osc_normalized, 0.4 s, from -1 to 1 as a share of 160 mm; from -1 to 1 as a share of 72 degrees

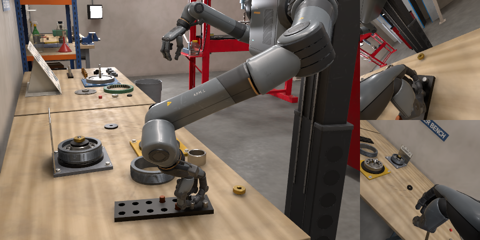R 356 -467 267, 0 -1 -100, 95 33 0, 17, tips 17 30 124, 25 63 125, 6 63 125, -13 40 67. L 423 363 17, 1 -1 -100, 70 72 0, 2, tips 17 -32 107, 25 -57 109, 6 -44 69, -13 -41 61. Camera 574 1158 492, -15 -94 -30, -99 15 0

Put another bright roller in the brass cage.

[0.000, 0.000, 0.000, 0.000, 0.000, 0.000, 0.65, 0.000, 0.000, 0.000, 0.000, 0.000, 0.000, 0.000, 0.000, 0.000, 0.000, 0.000, 0.000, 0.000, -0.024, 0.211, 0.000, 0.000, -0.011, 1.00, 0.000, 0.000, 0.000, 0.000, 0.000, 0.000, 0.000, 0.000, 0.000, 0.000, -0.007, -0.008]
